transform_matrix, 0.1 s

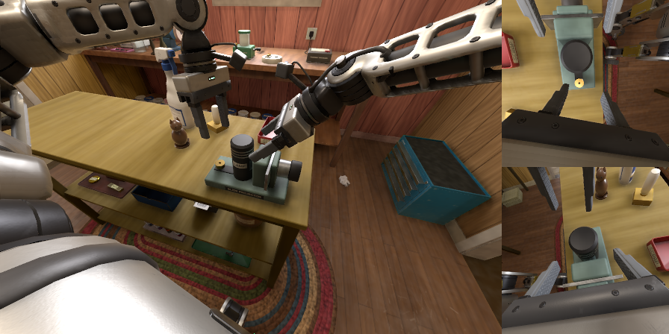R 416 163 1054, -12 67 -73, 98 18 0, 100. L 389 275 1079, -7 -15 -99, -99 12 6, 60. Base. Head 27 45. Camera 112 37 1296, 63 32 -71, 45 -89 0
right matrix: -0.131 0.984 -0.125 0.416 0.720 0.181 0.670 0.163 0.682 -0.002 -0.732 1.054; gripper: 0.100
left matrix: -0.114 -0.991 -0.075 0.389 -0.981 0.124 -0.151 0.275 0.159 0.056 -0.986 1.079; gripper: 0.060
base: 0.000 0.000 0.000
head: 0.472 0.783

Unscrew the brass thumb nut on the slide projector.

right matrix: -0.133 0.983 -0.123 0.415 0.719 0.181 0.671 0.163 0.682 0.000 -0.731 1.054
left matrix: -0.276 -0.957 -0.092 0.392 -0.945 0.288 -0.153 0.279 0.173 0.045 -0.984 1.060
head: 0.471 0.780
